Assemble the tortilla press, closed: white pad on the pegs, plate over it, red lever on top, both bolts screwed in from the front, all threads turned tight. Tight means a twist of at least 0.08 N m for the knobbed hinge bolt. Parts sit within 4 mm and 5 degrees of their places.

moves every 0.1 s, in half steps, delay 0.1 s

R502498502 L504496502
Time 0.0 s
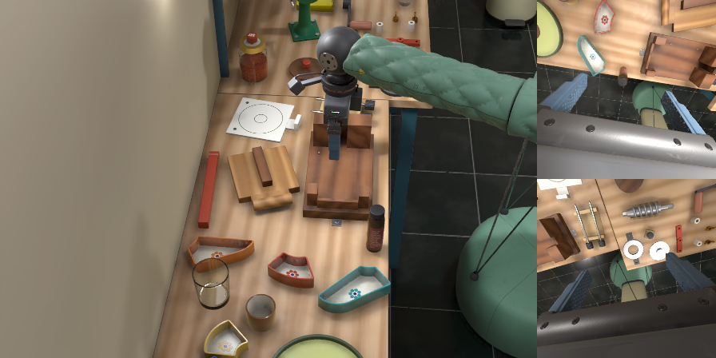C546 R553772686500600500517500598110e616737794 L524771538500600500517500598110e634714474

B499503500
B495510501
R504496498 B489519503
B484528504
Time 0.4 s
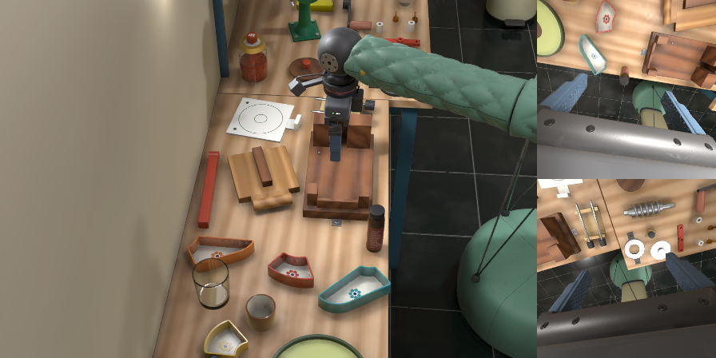C546 R554772682501600500517500599110e617736789 L525771534500600500517500599110e636714469

B480536505
B476543506
B473547506
B470553507
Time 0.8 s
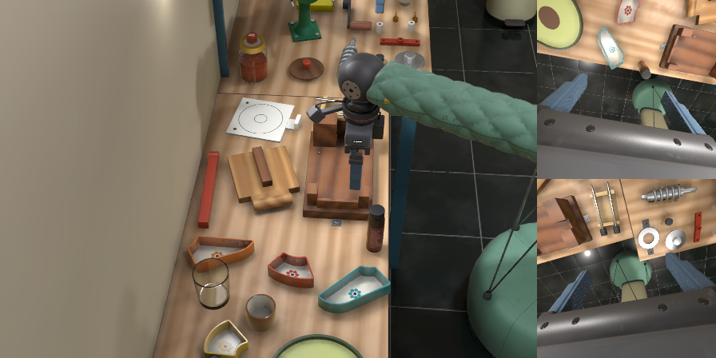C546 R560772662500600500515500599110e620736774 L533771514500600500515500599110e643714454

L502498500 B471552507
B470553508
B471552508
B474546507
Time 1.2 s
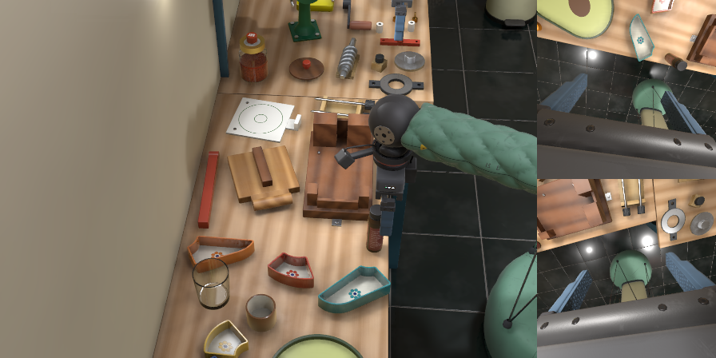C546 R569772630500600500513500599110e627737741 L546771482500600500513500599110e658714423

B476542506
B481534505
B486526504
B491517502
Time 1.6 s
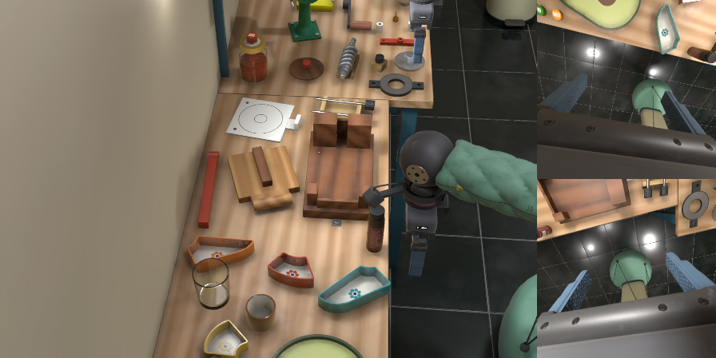C546 R575772612500600500512500599110e632737724 L554771463500600500511500599110e667713406

hold
hold
hold
hold
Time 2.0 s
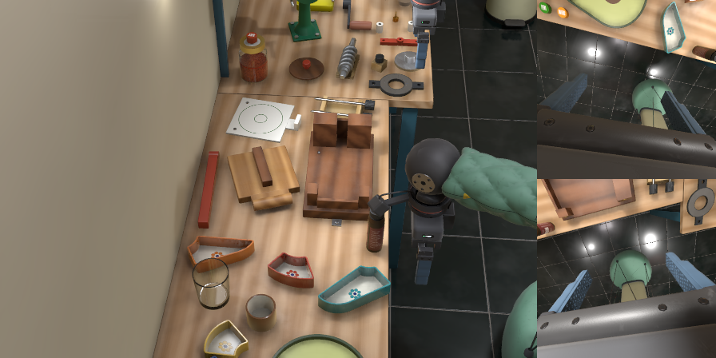C546 R575772611500600500511500599110e632737722 L555771462500600500511500599110e668713404

hold
hold
hold
hold
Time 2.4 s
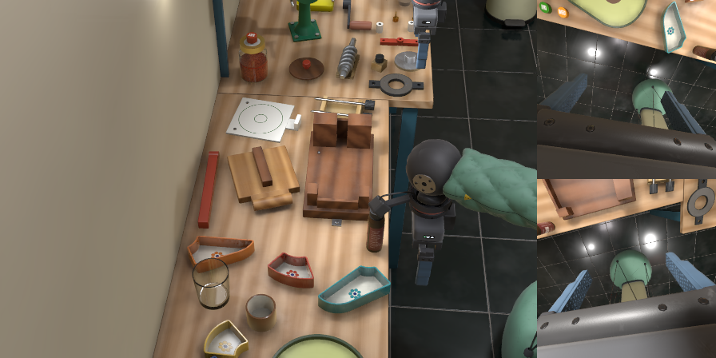C546 R576772610500600500511500599110e632736721 L555771461500600500511500599110e669714403

hold
R494506508500500500460
R482516510500502500460
R464532518500502500460
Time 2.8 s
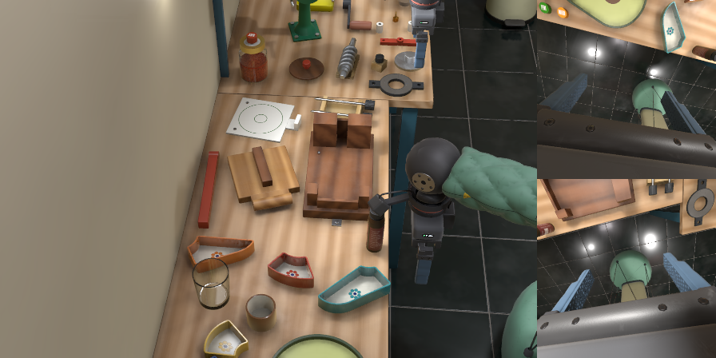C546 R574773611500600500512500599092e632737722 L555771462500600500511500599110e668714404

R448548526500504500478
R438560534500506500500e484536502
R432564538500504502500
R430564538500504502500 L504496502
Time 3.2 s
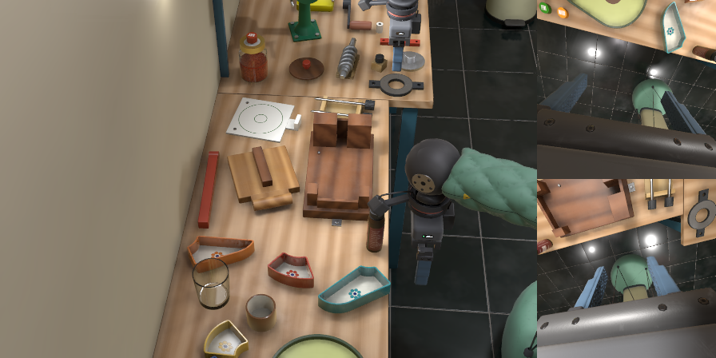C546 R562784617501600500515500599059e630743723 L555771461500600500511500599110e668714404

R432562536500506502500
R428566538500506502500e478542494
R428566538500504500500e476536488
R430564536500506500500e474538486
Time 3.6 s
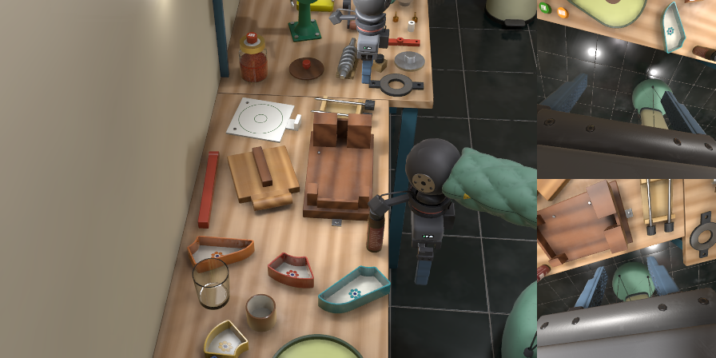C546 R546799625500600500519500598059e626751723 L555771461500600500511500599110e668714403

R430566536500506502500e474542486
R430562536500504502500e474536482
R430564538500504502500
R428564536500506502500
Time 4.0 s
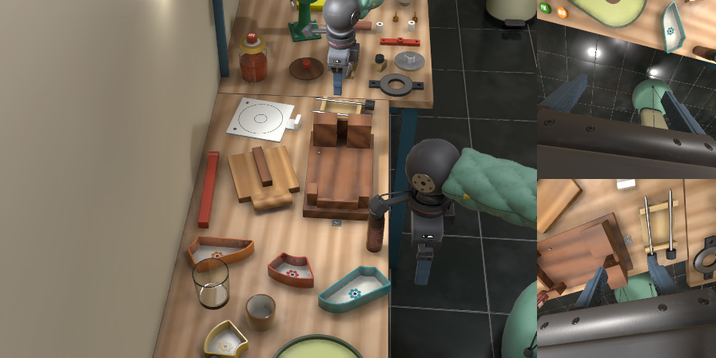C546 R530814632501600500522500598059e622759721 L555771461500600500511500599110e669714403

R428566536500506502500
R430562536500506502500
R432564536500506502500
R440564532500504502500e468536466
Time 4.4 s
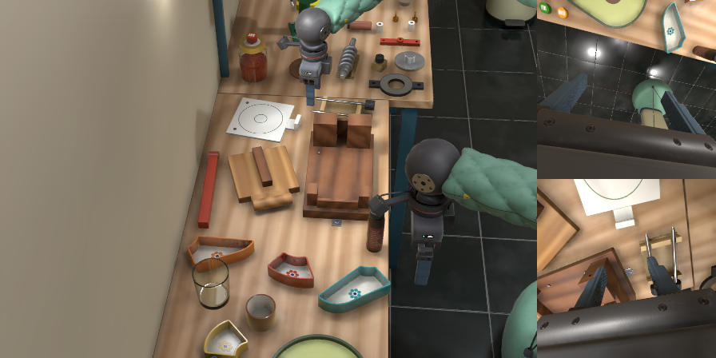C546 R514829640501600500527500596059e617767717 L555771461500600500511500599110e669714403

R452560524
R474546516500502502500
R492530506
R502514500
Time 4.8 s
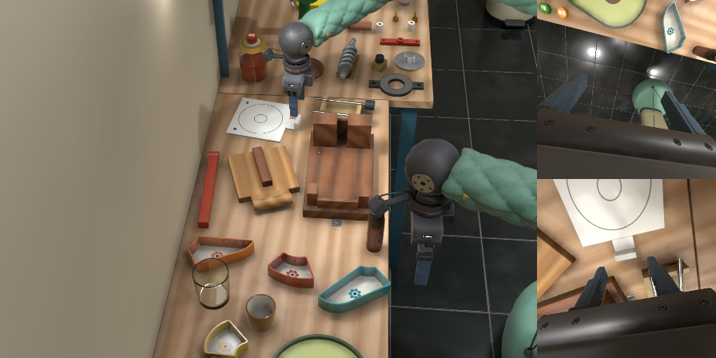C546 R505842645500600500528500596059e613774713 L555771461500600500511500599110e669714403

hold
hold
hold
hold
hold
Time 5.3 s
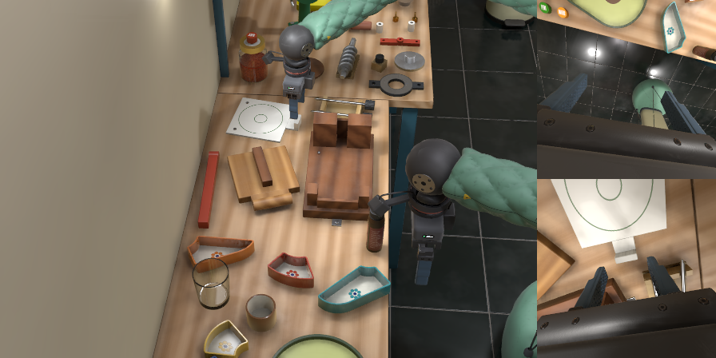C546 R506843645500600500528500596059e613774713 L555771461500600500511500599110e669714403

R504496502
R504494502
hold
R502496502
hold
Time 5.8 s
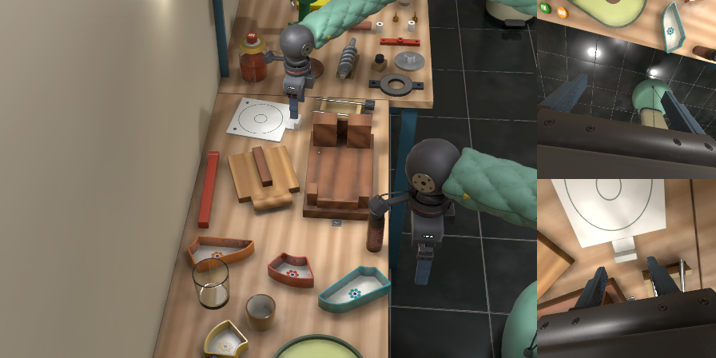C546 R506842645500600500528500596059e613774713 L555771461500600500511500599110e669714403

hold
R504510500
R504526500
R502542500
R502548500
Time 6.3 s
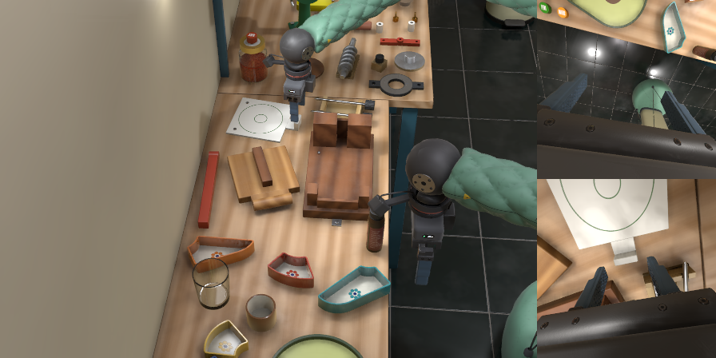C546 R506848644500600500528500596059e612777713 L555771461500600500511500599110e669714403

R504542500
R502528502
R502514502
R502506502
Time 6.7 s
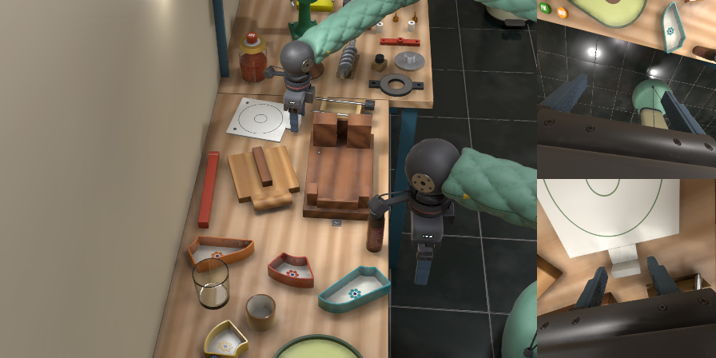C546 R506855644500600500528500596059e612780713 L555771461500600500511500599110e669714403

hold
R502500500500500500473
hold
hold
